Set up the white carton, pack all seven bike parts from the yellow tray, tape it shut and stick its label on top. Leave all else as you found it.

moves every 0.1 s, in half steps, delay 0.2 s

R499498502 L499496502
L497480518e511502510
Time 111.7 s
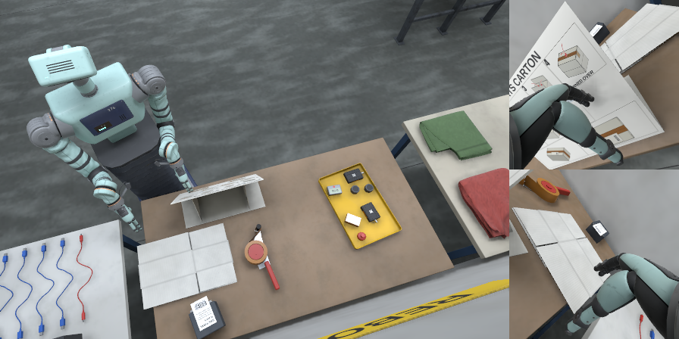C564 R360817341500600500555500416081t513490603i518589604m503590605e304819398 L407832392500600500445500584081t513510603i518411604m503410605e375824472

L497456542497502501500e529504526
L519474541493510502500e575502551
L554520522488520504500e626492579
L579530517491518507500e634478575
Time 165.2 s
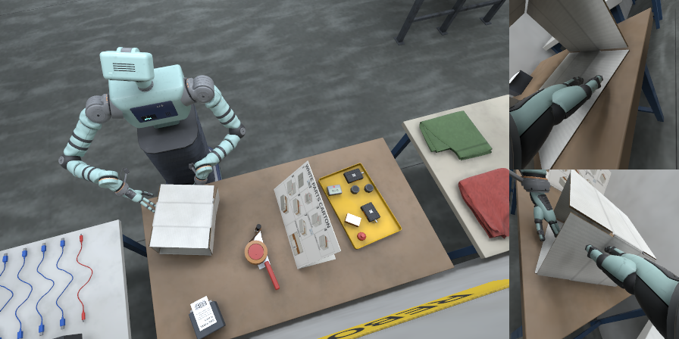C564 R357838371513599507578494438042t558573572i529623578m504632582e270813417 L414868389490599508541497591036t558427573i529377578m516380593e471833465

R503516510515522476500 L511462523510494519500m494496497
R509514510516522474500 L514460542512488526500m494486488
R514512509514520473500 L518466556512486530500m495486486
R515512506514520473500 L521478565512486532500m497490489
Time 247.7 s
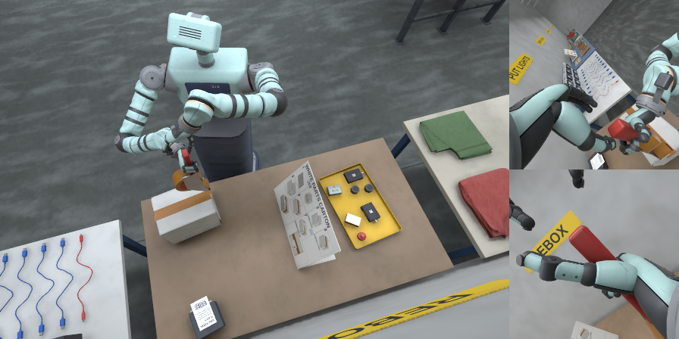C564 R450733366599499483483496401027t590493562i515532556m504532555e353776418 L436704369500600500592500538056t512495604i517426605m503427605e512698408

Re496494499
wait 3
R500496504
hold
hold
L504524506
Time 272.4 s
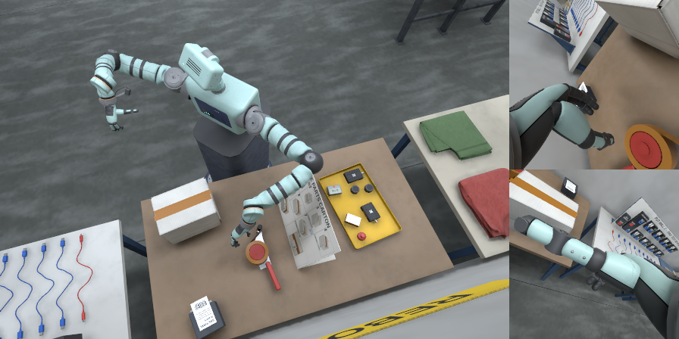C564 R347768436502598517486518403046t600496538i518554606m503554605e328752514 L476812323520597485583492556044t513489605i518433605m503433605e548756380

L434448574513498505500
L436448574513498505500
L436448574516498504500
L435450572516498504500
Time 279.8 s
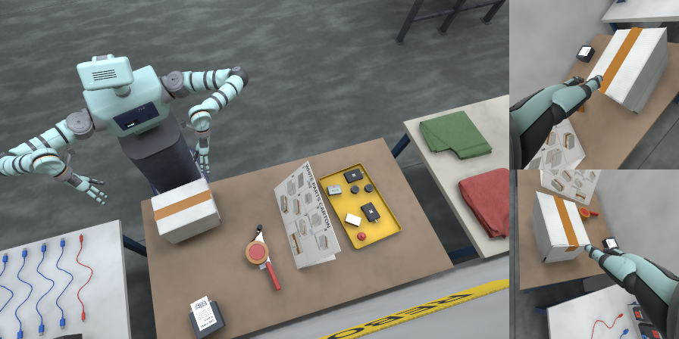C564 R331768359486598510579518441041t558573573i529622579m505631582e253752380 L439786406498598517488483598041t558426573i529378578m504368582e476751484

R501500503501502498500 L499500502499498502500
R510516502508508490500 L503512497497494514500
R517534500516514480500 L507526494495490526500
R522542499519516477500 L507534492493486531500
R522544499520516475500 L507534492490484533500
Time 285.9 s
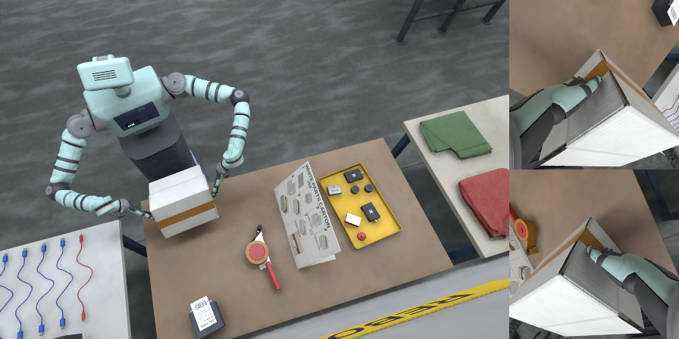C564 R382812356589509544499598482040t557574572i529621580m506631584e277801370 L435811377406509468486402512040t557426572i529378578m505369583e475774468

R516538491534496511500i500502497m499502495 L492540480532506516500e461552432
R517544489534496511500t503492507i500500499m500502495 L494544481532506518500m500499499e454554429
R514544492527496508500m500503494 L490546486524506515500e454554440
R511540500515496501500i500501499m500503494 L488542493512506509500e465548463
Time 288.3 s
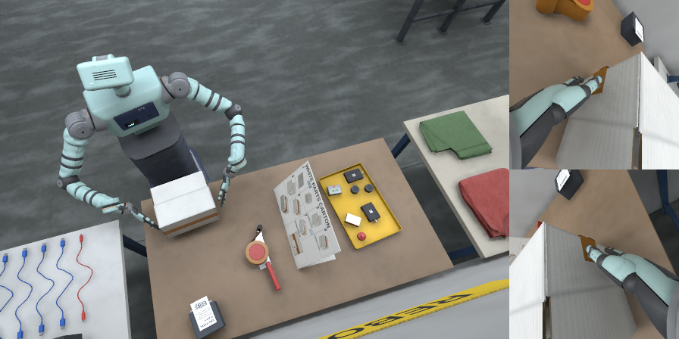C564 R375839358592512538521567429042t558574573i529623578m505632582e265828397 L438839382407512466467433567041t558426573i529378578m505368581e462819489

R495516513467500486500e502528546 L495516513464500487500
R495516513466500487500 L493516512464500487500
R496516511464500487500 L493516512466500487500
R495516513464500487500 L494516511466500487500
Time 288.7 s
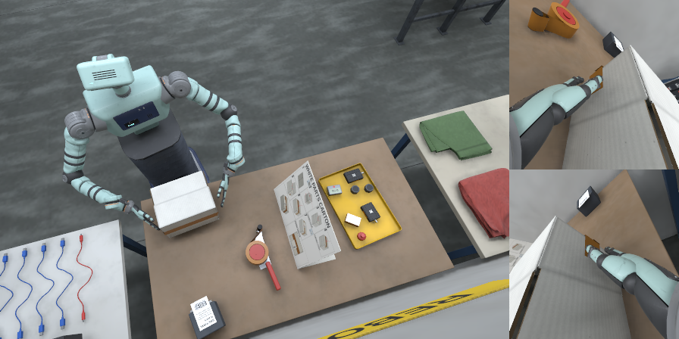C564 R374843361593512535527543414042t558574573i529623578m505632582e265834407 L438843385408512463461457582041t558426573i529378578m505368581e453829494

R496512511474500490500 L495512509474500490500
L496504505487500495500
hold
hold
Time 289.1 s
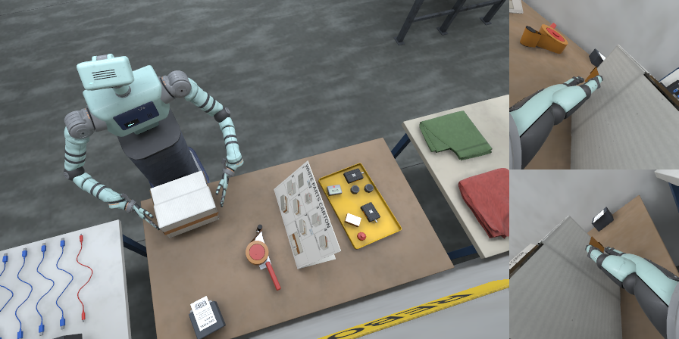C564 R373846362594512532529521407042t558574573i529623578m505632582e263834409 L437846387409512460458479588041t558426573i529378578m505368581e445836496

hold
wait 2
R502496501 L497494501
hold
hold
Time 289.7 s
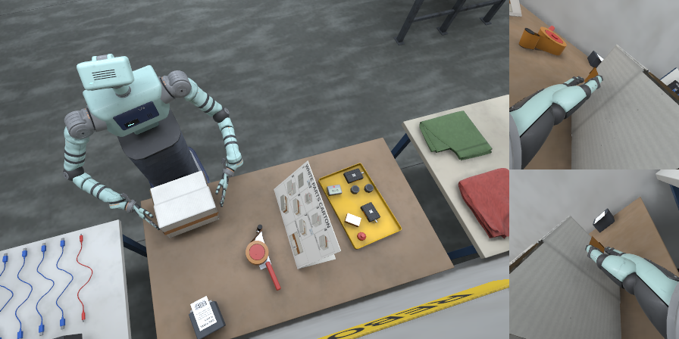C564 R373846362594512532529521407042t558574573i529623578m505632582e263834409 L437846387409512460458479589041t558426573i529378578m505368581e445835496

hold
R512496509 L490496498
R527496514 L480496497
R527496512 L480498497
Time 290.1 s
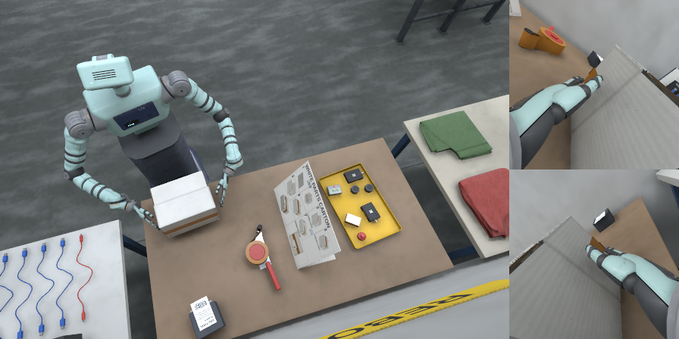C564 R375846363594511532529521407042t558574573i529623578m505632582e264835410 L436846386409512460458479589041t558426573i529378578m505368581e445836496

R522498510 L482498496
R516498508 L487498495
R514496509 L486494497
R512486509 L488486498500502500500
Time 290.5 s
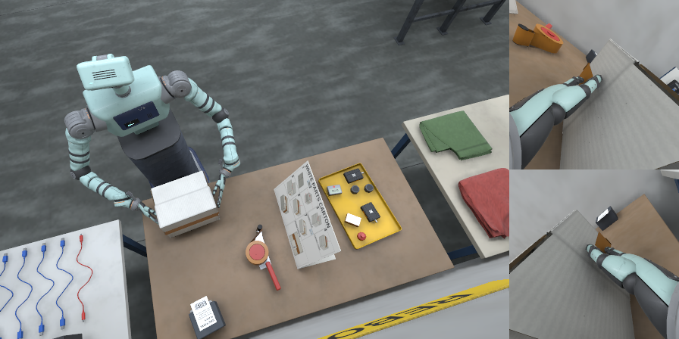C564 R379846365594511532529521407041t558575571i529623578m505633581e269839413 L433846385409511460458479588039t558424570i529378578m505368581e444836495

R508472507502498501500 L490474498502502501500t501504504
R506460507513496505500t500498504i501499501m500498503 L489460500516504504500t502505505
R506452507526496510500t500497504m501497503 L491454501529504509500e556458493
R506450507533496514500t501496505i501498502m501497504 L492452499534504511500t502506506
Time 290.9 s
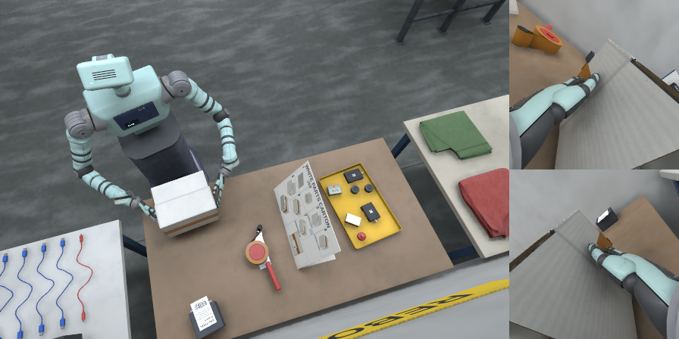C564 R380842365594511531528526408040t557577569i528624577m504634580e271840415 L432841385409510459458474587038t557423568i529378578m505368581e448834496

R505452504533496514500t500496505m501496504 L492452497534504511500t502507507
R506454500533496514500t501495505m502497504 L491456495534506511500m500501501
R506458500534496513500t500496505m502497504 L491460495534506511500t501508508
R508464501534494513500t500495505m502497504 L491466495536506511500t501508508
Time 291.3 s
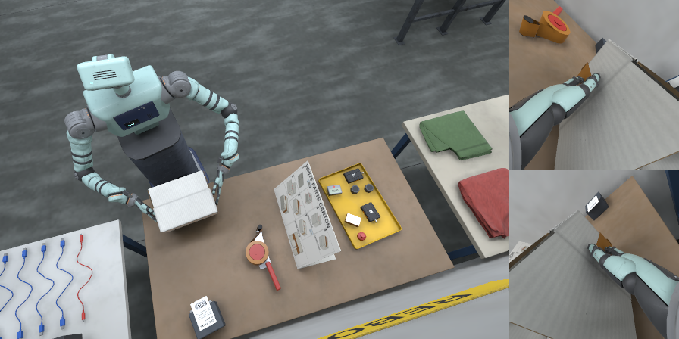C564 R380832365594512533523552418038t556577570i529622578m504632581e274838408 L432832384408511462462448577038t558424569i529378578m505368581e460822493

R509468499534494513500 L492470493536506511500t501508508
R509472499534494513500t502494506 L493474491534506511500t500508509
R510476497534494513500t504491507m502497504 L493478489534506511500t500508509
R510482495534494513500 L494482487536506511500
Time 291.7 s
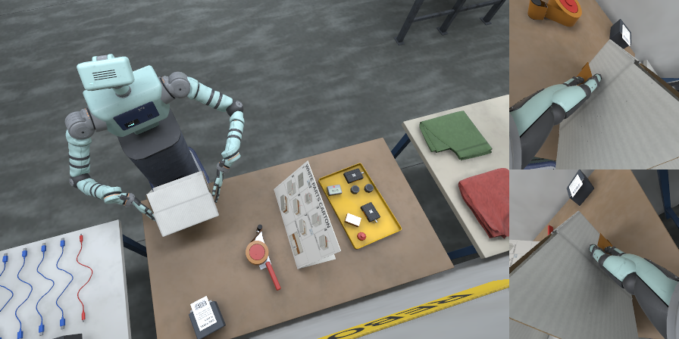C564 R380826363593511536516574434037t554578570i529622578m504632581e274831396 L433826383407511465469426560040t558425571i529378578m505368582e468811487

R510484495534494511500e520466452 L492486486536506513500t500508508
R511486493534494511500t505489508m501497504e522468457 L492488486534508513500
R513490494534494511500i500501500e524468458 L493492485534508513500
R514494492534494511500e527470461 L492496482534506513500
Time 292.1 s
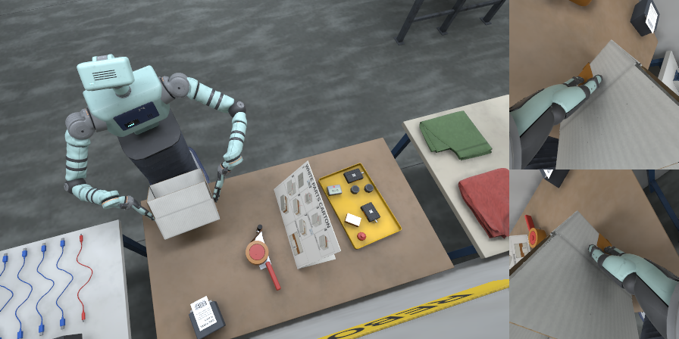C564 R381824360592511538508590456038t555576571i529622578m506632582e276824386 L434823380406510468478410538040t558426572i529378578m505368582e471803478

R514498490534494511500t504490508 L492500482534506513500t500508508
R514502490534494511500m499497504 L492504482534508513500
R512508490535494509500t504490508 L492508482535508515500t500508508
R514514490537494509500t504490508m498498503 L490514481535508515500
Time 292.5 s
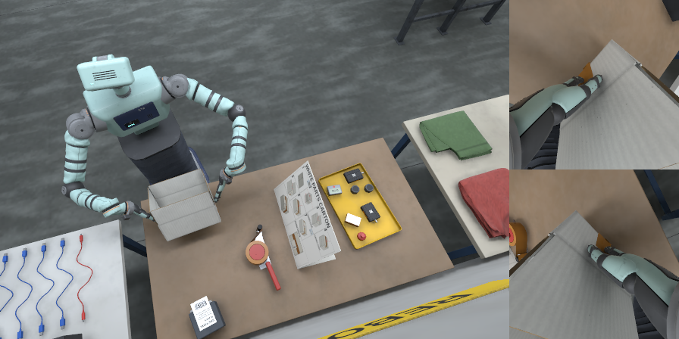C564 R382825357591510541498598481040t556575572i529623578m506631583e280817379 L436824376405509471487402513041t558426572i529378578m505368582e470797468

R515520488535494509500t505489508 L491520479533506514500t500508508
R515524488536496507500 L491526479533506514500
R514528490534496506500t506488508m498498502 L492530480530506516500t499509509e442510421
R512532496520496503500 L488532487517506511500e444526439
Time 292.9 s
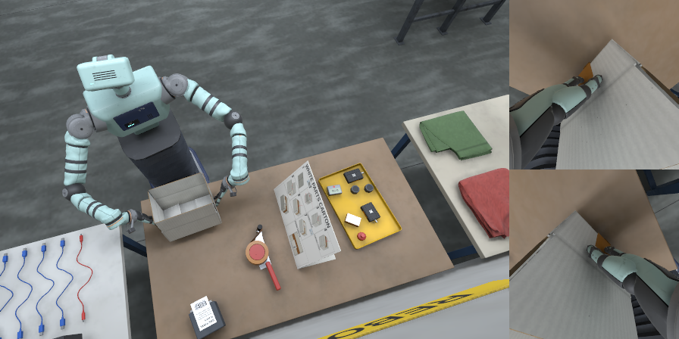C564 R383830352590507543488599508040t556575572i529623578m506631583e286814375 L437830372404507473497401486041t558426572i529378578m505368582e465795455

R509532503t505488507m497500500 L486534497e458528463
R501516503m497501498 L496518500499508504500e467514469
R491500495498498493500t504489507m498502497 L507500498497508503500e467500462
R486494491498500493500t503493504 L511494498495508502500t501507506
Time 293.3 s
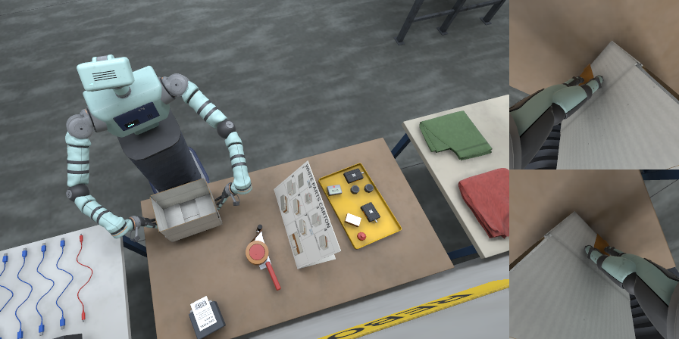C564 R383837351590507543485597516044t560570575i529623578m504630585e289814375 L439837370403506474500402478043t558429575i529378578m505368582e457799448

R483492494498500495500t501497503m501502497 L511492504495506502500
R476492495493498495500t500502498 L517490513494502500500t501499499e498504499
R475490499491498495500t498508495 L522490517490500498500t499493495
R484492503t496509494m501503496 L514492514t499492493
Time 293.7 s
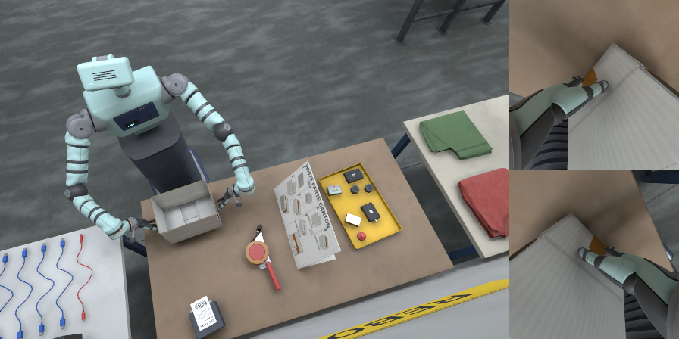C564 R379836348590505543488598513050t562564579i529623578m504629586e285814375 L442836370403505477499402482049t558435580i529378578m505368582e455799445

R495494502498500499500t496507496
hold
hold
R489458507485500494500e484498503 L506458513485500494500
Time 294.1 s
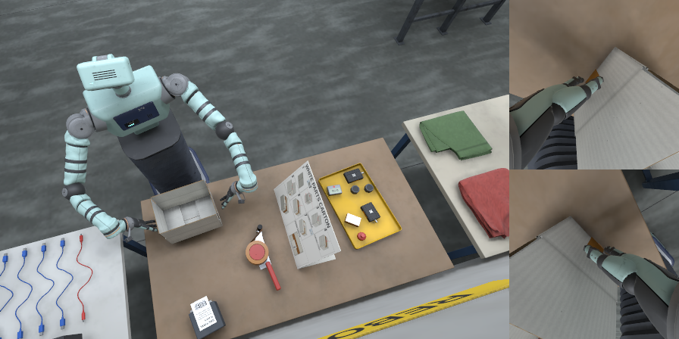C564 R378835349590505543489599511042t558573573i529623578m505631584e283815376 L444835372403505477499401485041t557427574i529378578m505368582e456800447

R480420514469498491500e465490502 L511422528470500489500
R479416518467494492500 L510418536469504486500
R482430515470488493500 L505428532473508486500
R485452507474480497500 L502448522478516483500
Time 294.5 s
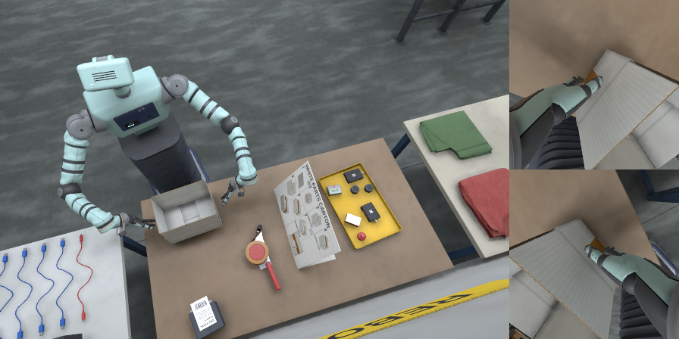C564 R374823350589508544494600493041t558573573i529623578m505631584e277812376 L446823376403508477491400501041t557427573i529378578m505368582e465800459

R488468504474476501500 L497464518484524481500
R488474504475474504500 L496470518486526480500
R487472506475472504500 L492470521487524478500
R486472510475472504500 L494470523485524477500
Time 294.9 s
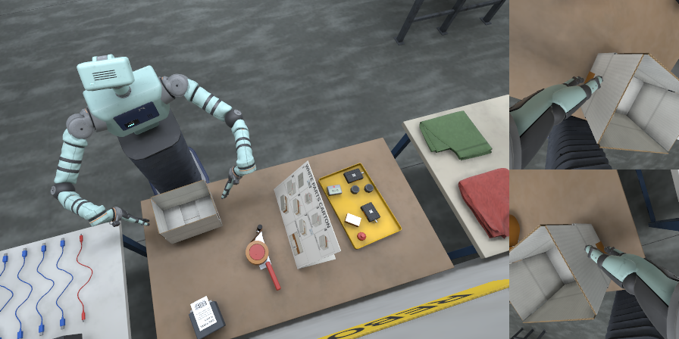C564 R371815352581518556497596472041t558573573i529623578m505631584e275806373 L446815381403520491478404517041t557427573i529378578m505368582e468796462

R488472510475472505500 L494470523484526479500
R488472508475472505500e511478487 L492470523486526480500
R488472508477474504500e510482489 L492470521487524478500
R488472508477474504500 L492470521487524478500
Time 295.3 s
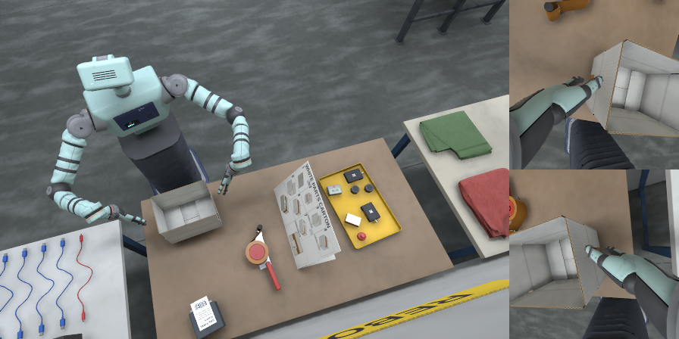C564 R368810354567533567502588453041t558573573i529623578m505631584e276800370 L445809386407537506467411533041t557427573i529378578m505368582e470792464

R486472508475472505500 L492470523487524478500
R486472508475472505500 L492470523487524478500e503490499
R488472510475474504500 L492470523486524480500
R490472511475474504500 L490472522486526480500
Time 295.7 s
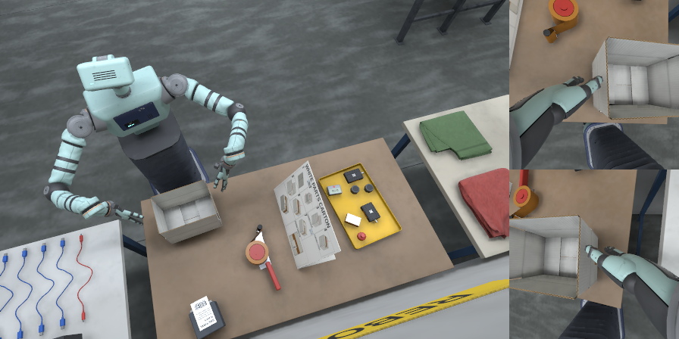C564 R365805355551549571510579439041t558573573i529623578m505631584e277795368 L443804390417553517460422548041t557427573i529378578m505368582e472789465

R488472510475472504500 L490470522487526478500
R488472510475472504500 L492470523487524478500
R488474510475474505500e509484493 L492470523487524478500
R488472510475474505500e511484493 L489472524485526477500
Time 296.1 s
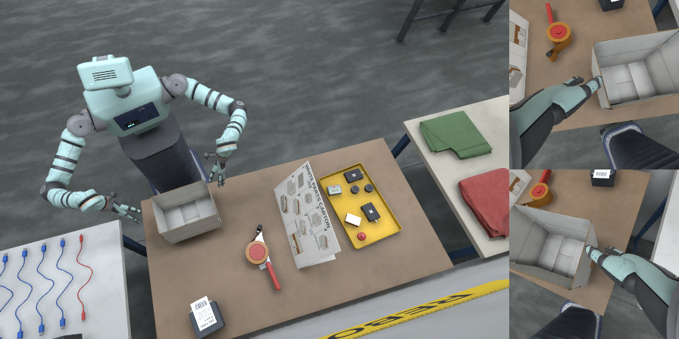C564 R362800357534564569522566428041t558573573i529623578m505631584e277790366 L442798395432569525458435564041t557427573i529378578m505368582e473785466

R488472510477472504500 L491472524486524480500
R487472512477472504500 L491470524486524480500
R489474513475474505500 L489472524487526478500
R489474513475474505500 L489472524487524478500
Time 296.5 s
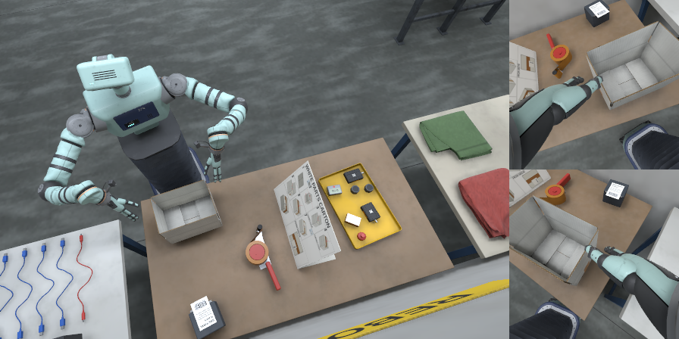C564 R358795359518577561536552423041t558573573i529623578m505631584e278785365 L441793400450582528462450578041t557427573i529378578m505368582e474782468

R487472512475472504500 L491472524487524478500e500494500
R487472512475472504500 L491472524487524478500
R487474512475474504500e508490496 L489472524487524478500
R487474512477474504500e506492496 L489472524487524478500
